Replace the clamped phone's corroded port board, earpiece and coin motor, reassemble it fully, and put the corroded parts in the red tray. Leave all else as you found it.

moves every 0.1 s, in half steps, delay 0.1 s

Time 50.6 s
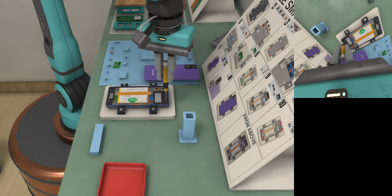C542 R507599377501600500404501529015

R503504499499366502500
R502504501500410500500
R500504500500452500500
hold
hold
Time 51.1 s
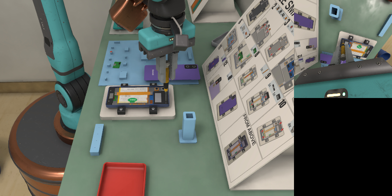C542 R508599377500600500411500454015

hold
hold
hold
R499496502
R498490503498506499500
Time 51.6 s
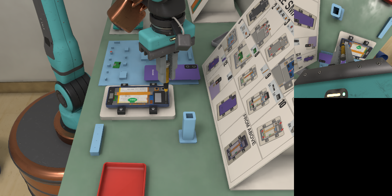C542 R508599377500600501413501451015

R498490503498544499500
R496490502500590500500
R496494502500628500500
R496496502500646500500
R496498502500652500500
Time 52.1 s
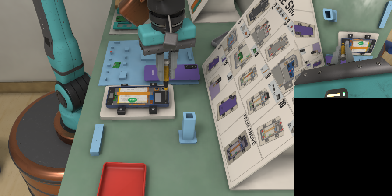C542 R508598377500600500401500484015

R495496504501654498500
R496498502501654498500
R498498503501654498500
R498498503500654500500
R497498505500656500500
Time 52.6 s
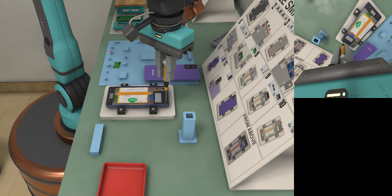C542 R507598377500600500435500576015

R497498505498656499500
R499498506498656499500
R500496504498654499500
R500496504500654500500
R501496503500654500500
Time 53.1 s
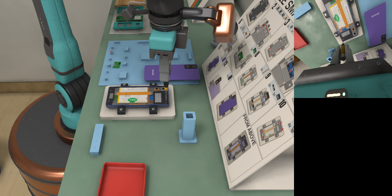C542 R507598378500600500532500595015

R501498503500656500500
R502498504500656500500
R502498504500656500500
R501498503500654500500
R502498501499654502500
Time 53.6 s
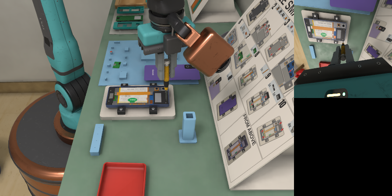C542 R508598378501600501598499520015

R500498500499654502500
R503498499501656503500
R501498498500656500500
R501498498500656500500
R500498500500654500500
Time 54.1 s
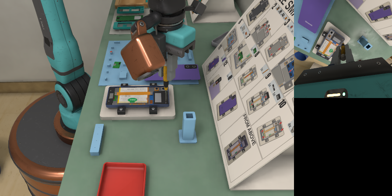C542 R508598378500600500568500426015

R500496500502654501500
R498498499503654499500
R498498499503648499500
R498500499501610498500
R497502501500564500500
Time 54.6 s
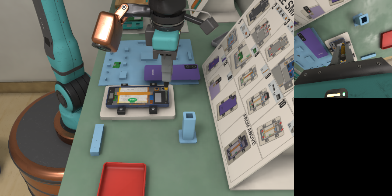C542 R508598377500600500472500404015

R497506501
R497510501500502500500
R499508502500458500500
R501504503500412500500
R500504504500374500500
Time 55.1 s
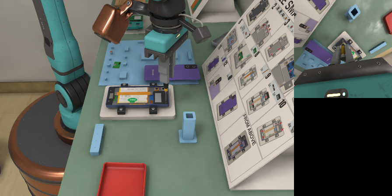C542 R508599377501600500450500413015

R500504504500356500500
R500504504500350500500
R499504506498348499500
R497504505498346499500
R497504505498346499500
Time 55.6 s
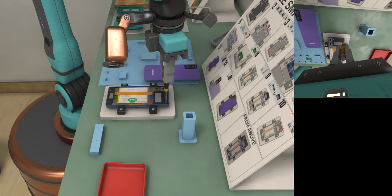C542 R508599378500600501536501407015

R497504505498346499500
R496504502498346499500
R496504502498346499500
R496504502500346500500
R496504502500346500500
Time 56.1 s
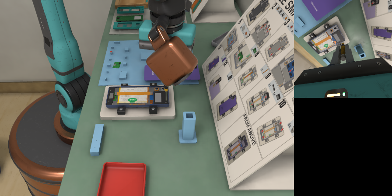C542 R508599378500600500598500481015

R496504500500346500500
R496504500500346500500
R496504500501346498500
R496504500499346497500
R497504498501346498500
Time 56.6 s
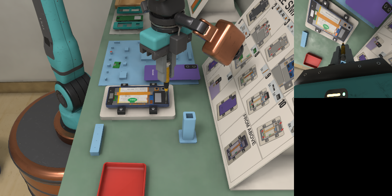C542 R508599378500600500568500573015

R497504498500348500500
R498504499500348500500
R499504497500346500500
R499504497500346500500
R501504498500346500500
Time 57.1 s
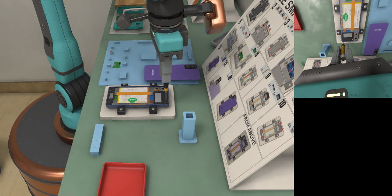C542 R507599378500600500474500597015

R501504498500346500500
R501504498500346500500
R501504498500346500500
R502504501500346500500
R502504501497346501500
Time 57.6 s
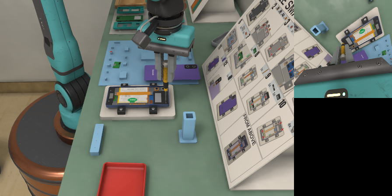C542 R507599377501600500404500529015

R502504501497366501500
R502504501497410501500
R500504500500452500500
hold
hold
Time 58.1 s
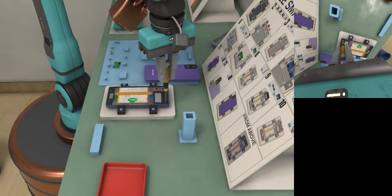C542 R508599377500600500411500454015

R499504502
hold
R499500502
R499494502
R499490502500520500500
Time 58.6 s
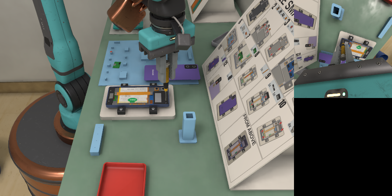C542 R508599377500600500413500451015

R499490502500562500500
R496492502500604500500
R496496502500634500500
R496498502500646500500
R496498502500650500500
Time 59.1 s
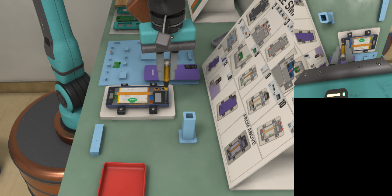C542 R508598377500600500400500501015

R496496502501650498500
R496496502501650498500
R495496504499652497500
R497498505500652500500
R497498505500652500500
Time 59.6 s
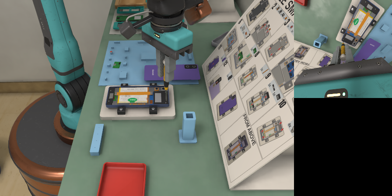C542 R507598377500600500448500585015

R498498503500652500500
R498498503500652500500
R500498504498652499500
R500498504498652499500
R500498504500652500500
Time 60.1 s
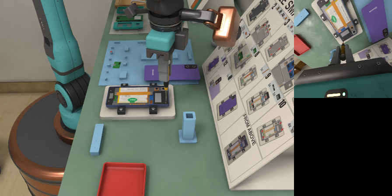C542 R507598378500600501545499589015

R500498504500652500500
R501498503500652500500
R502498504499652502500
R503496502499650502500
R502496501500650500500
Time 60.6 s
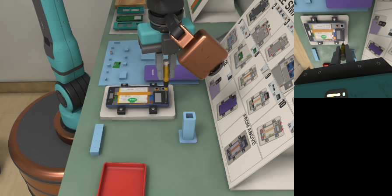C542 R508598378501600500600499509015

R502498501500652500500
R500498500500652500500
R502498501502652501500
R500498500502652501500
R500498500502652501500
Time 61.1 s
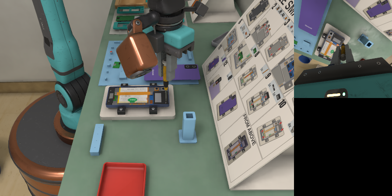C542 R508598378501600500561499421015

R500498500502652501500
R500498500500652500500
R498498499500648500500
R498498499500614500500
R498500499501570498500
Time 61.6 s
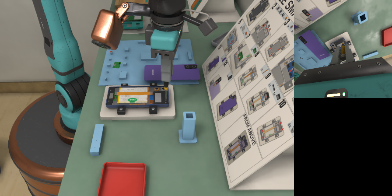C542 R508598378500600499466499406015

R498504499501532498500
R499508502501508498500
R499508502500468500500
R498504503500420500500
R500502504500380500500
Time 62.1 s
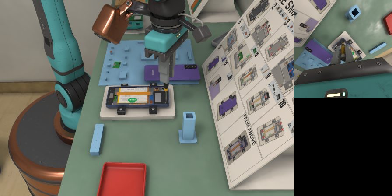C542 R508599377501600500453500412015

R500502504499358502500
R500502504499350502500
R498502503499348502500
R498502503498348499500
R495502504498346499500
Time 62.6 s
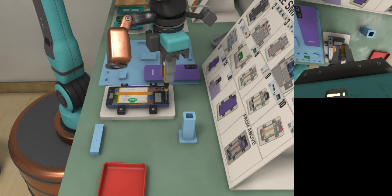C542 R508599378500600501542501409015

R495502504498346499500
R495502504498346499500
R496502502498346499500
R496502502498346499500
R496502500500346500500
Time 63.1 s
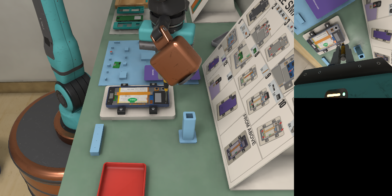C542 R508599378500600500599500487015

R496502500500346500500
R496502500500346500500
R496502500501346498500
R496502500501348498500
R498502499500348500500
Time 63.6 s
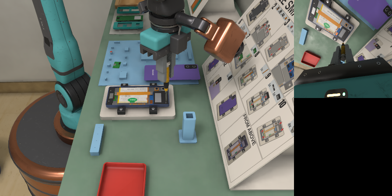C542 R507599378500600500563500578015

R498502499500348500500
R498502499500346500500
R498502499500346500500
R499502497500346500500
R501502498500346500500
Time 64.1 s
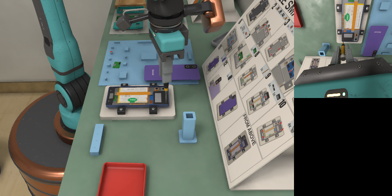C542 R507599378500600500468501595015

R501502498500346500500
R501502498500346500500
R502502501500346500500
R502502501499346502500
R502502501499346502500
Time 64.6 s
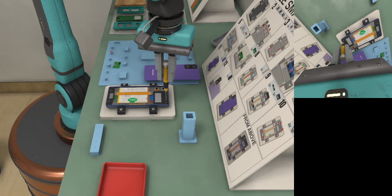C542 R508599377501600500403501523015

R502502501499360502500
R502502501500400500500
hold
R499502502
hold
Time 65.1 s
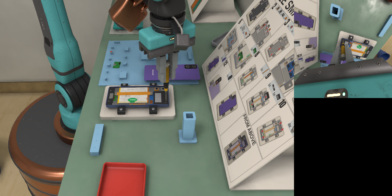C542 R508599377500600501412500453015

hold
hold
hold
R499496502
R499492502500506500500
R499492502500544500500
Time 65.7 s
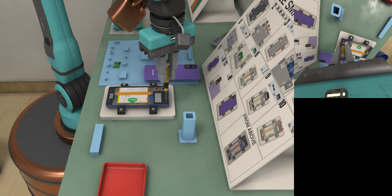C542 R508599377500600500413500451015

R497492501500588500500
R496494502500626500500
R496496502500642500500
R496496502500648500500
R496498502500650500500
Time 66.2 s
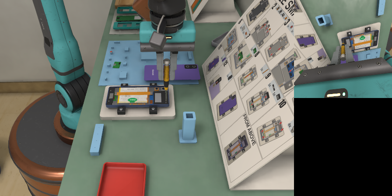C542 R508598377500600500401500513015

R496498502501652498500
R496498502499652497500
R495498504499652497500
R495496504498652499500
R497498505500652500500
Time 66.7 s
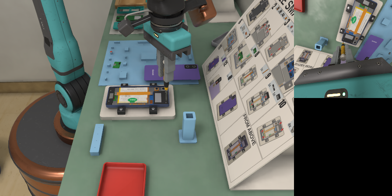C542 R507598377500600500459500591015

R498498503500652500500
R500498504500650500500
R500498504500650500500
R500496504500650500500
R500498504500652500500
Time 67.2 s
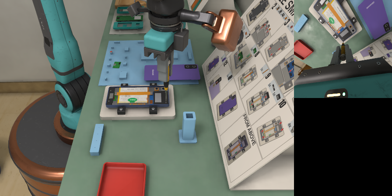C542 R507598378500600501555499584015

R501498503500652500500
R501498503499652502500
R501498503499652502500
R502496501499652502500
R502498501500652500500
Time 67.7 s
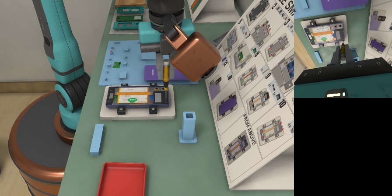C542 R508598378500600500600500498015

R502498501500652500500
R502498501500652500500
R502498501500652500500
R500496500502652501500
R500498500502652501500
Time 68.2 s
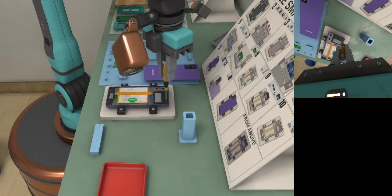C542 R508598378501600500551499414015

R498498499502652501500
R498498499502652501500
R498498499500630500500
R498498499500588500500
R500502500
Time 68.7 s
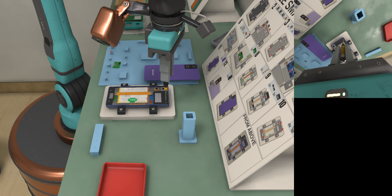C542 R508598377500600500457500410015

R499506502
R499508502501484498500
R499504502500440500500
R499502502500396500500
R500502504500366500500
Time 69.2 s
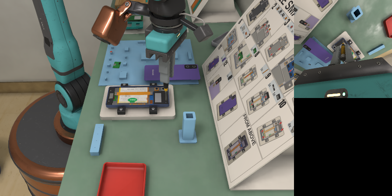C542 R508599377500600500460500408015

R500502504500352500500
R498502503498348499500
R498502503498346499500
R497502505498346499500
R497502505498346499500
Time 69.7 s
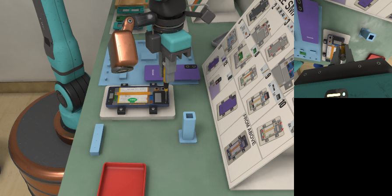C542 R508599378500600501553501415015

R495502504498348499500
R496502502498348499500
R496502502500346500500
R496502502500346500500
R496502500500346500500
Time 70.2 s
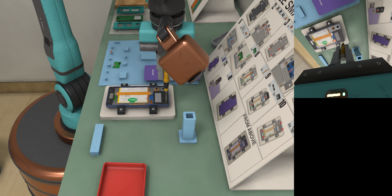C542 R508599378500600500600500499015

R496502500501346498500
R496502500501346498500
R496502500501346498500
R498502499500348500500
R498502499500348500500
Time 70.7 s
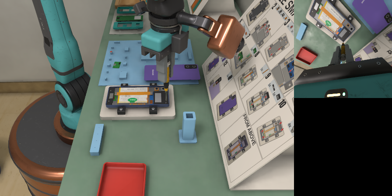C542 R507599378500600500553500585015

R498502499500346500500
R498502499500346500500
R498502499500346500500
R501502498500346500500
R501502498500346500500
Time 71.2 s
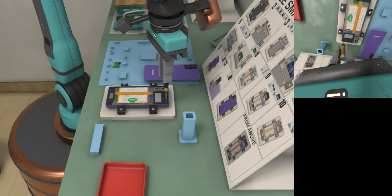C542 R507599378500600500457501590015

R501502498500346500500
R500502500500348500500
R502502501500348500500
R502502501500346500500
R502502501499348502500
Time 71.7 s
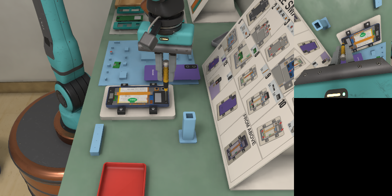C542 R508599377501600500401501511015

R502502501499382502500
R501502503500428500500
hold
R499502502500488500500
hold
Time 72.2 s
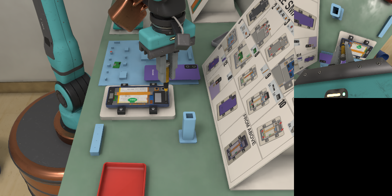C542 R508599377500600500412500452015

hold
R499496502
R499490502498506499500
R497488501498544499500
R496488502498588499500
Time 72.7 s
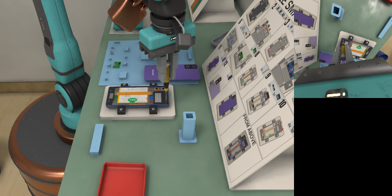C542 R508598377500600500412500452015

R495492504500624500500
R497494505501640498500
R497496508501646498500
R496494510501648498500
R497496512501650498500
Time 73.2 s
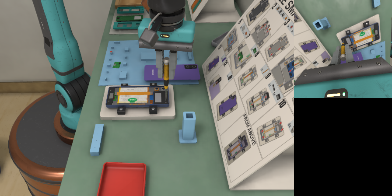C542 R508597378500600500405500531015

R497496512501650498500
R496496514500650500500
R498496515500650500500
R497496517500650500500
R498496518498650499500
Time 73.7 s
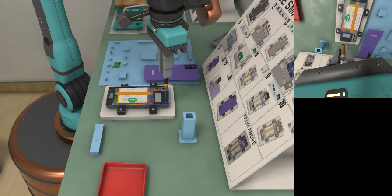C542 R507597380500600500475500597015

R498496518498650499500
R500496519498650499500
R500496519500650500500
R500498519500650500500
R500498519500650500500
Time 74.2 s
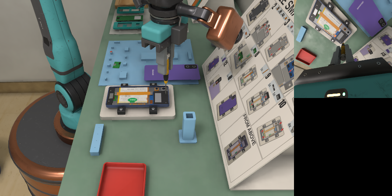C542 R508596383500600500568500573015

R501498517498650499500
R501498517498650499500
R502498515500648500500
R502498515500648500500
R501498513502650501500
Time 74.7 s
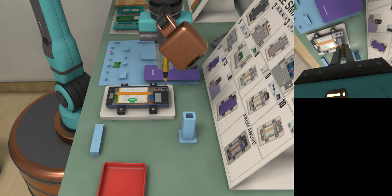C542 R508597386501600500598499482015

R501498513502650501500
R501498510502650501500
R500500507500650500500
R500500507500650500500
R500500504500650500500
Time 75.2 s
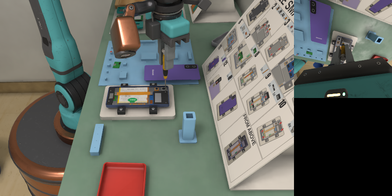C542 R508597388500600500538499408015

R500500504500650500500
R499500502502630501500
R499500502503588499500
hold
hold
